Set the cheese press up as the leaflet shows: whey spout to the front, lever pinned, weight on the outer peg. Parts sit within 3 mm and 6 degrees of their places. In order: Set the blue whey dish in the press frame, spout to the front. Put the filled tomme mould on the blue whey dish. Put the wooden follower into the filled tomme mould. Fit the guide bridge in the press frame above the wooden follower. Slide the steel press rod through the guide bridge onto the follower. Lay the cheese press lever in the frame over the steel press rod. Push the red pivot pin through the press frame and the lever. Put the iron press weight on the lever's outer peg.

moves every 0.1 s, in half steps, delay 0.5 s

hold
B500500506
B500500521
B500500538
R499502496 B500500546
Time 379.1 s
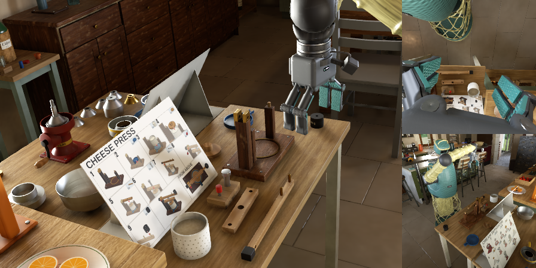C528 R543624483500600501429500430112e589578593

B500500541
B500500526
hold
R501498504
hold
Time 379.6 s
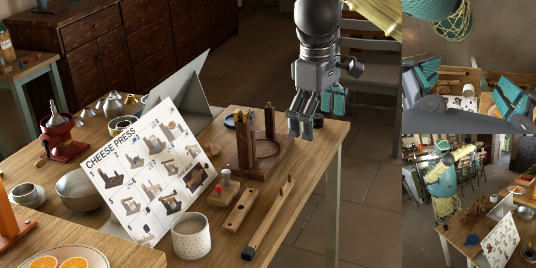C528 R544624472500600501436500423112e579578586

hold
hold
R498504515500500500460
R495510537500500500460
R491518565500500500460
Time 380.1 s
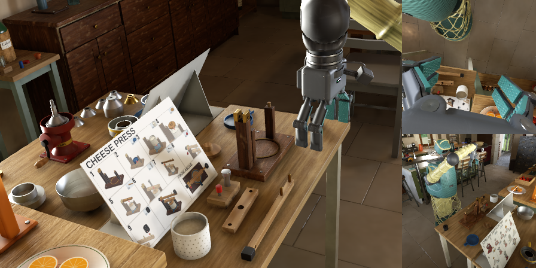C528 R545624468500600501439500421112e575578583

R488524586500500500460
R486528598500502500465
R484530605
R483530607
R484530608500502500500
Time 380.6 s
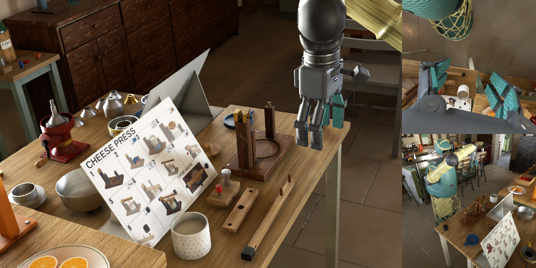C528 R544625473500600501439500421072e576579586

R486530607
R486530607503504500500
R484530608
R484528608
R486530607500502500500
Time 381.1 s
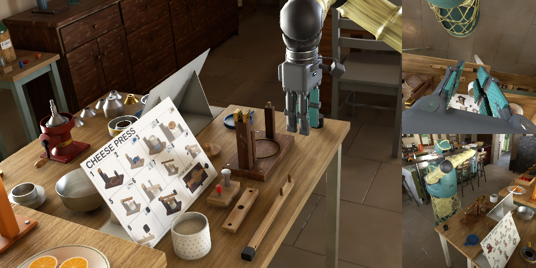C528 R540633500500600500438500421032e582589609

R486530607500504500500
R486530607e551544559
R486528607503504500500e548544554
R487530608e553538550
R487530608500502500500e556536547
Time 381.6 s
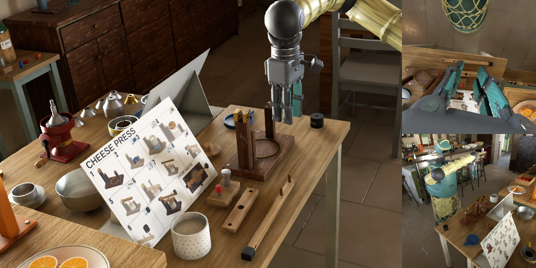C528 R535642532500600500436500423032e597602634

R486530607500502500500e552538542
R486530607501504501500e549536537
R486532607
R486532607501504499500
R484534605
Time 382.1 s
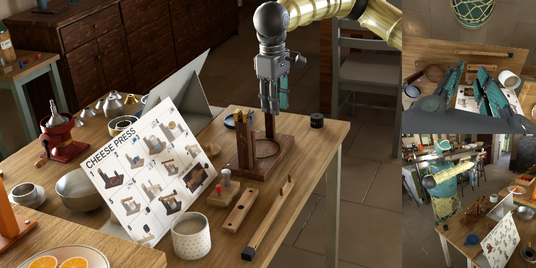C528 R531650562500600500434500425032e612613649

R482536602501502501500
R482538602501504501500
R482542602e527536518
R478544601503504500500e522536515
R476548599503504500500
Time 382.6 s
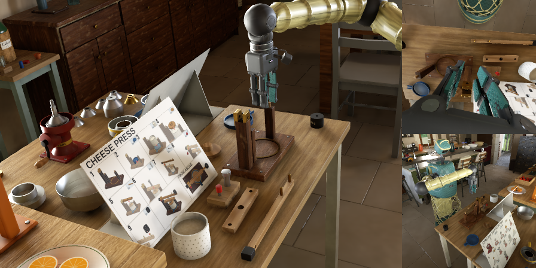C528 R528658588501600500432500427032e622621657

R476552596501504501500
R474554593501504501500
R471558591501504501500
R470562589501504501500
R470564586501504501500e494536503
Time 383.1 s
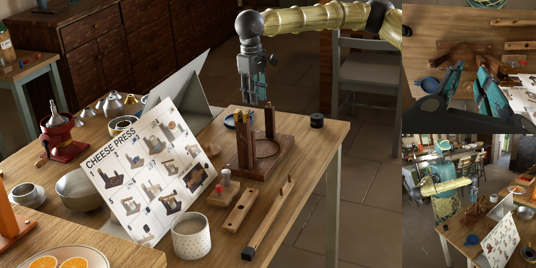C528 R522670616501600500430500429032e631630662

R470566583501504501500e487540501
R469570582503504500500
R466570579503504500500
R466570579501504501500
R466566576
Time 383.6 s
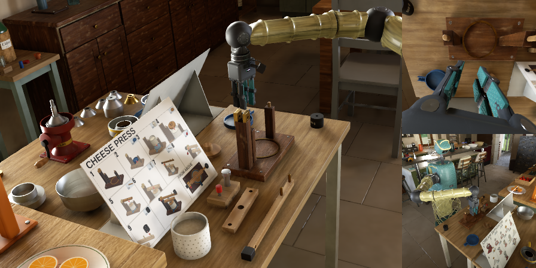C528 R515686641501600499427500431032e633637664

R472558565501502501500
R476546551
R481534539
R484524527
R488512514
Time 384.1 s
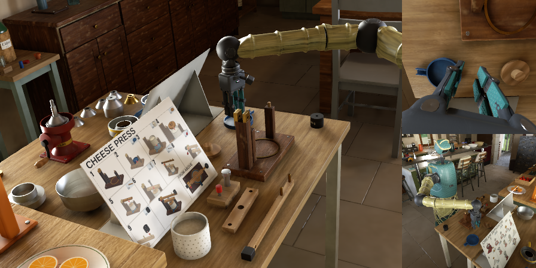C528 R507704664501600499425500434032e627647663

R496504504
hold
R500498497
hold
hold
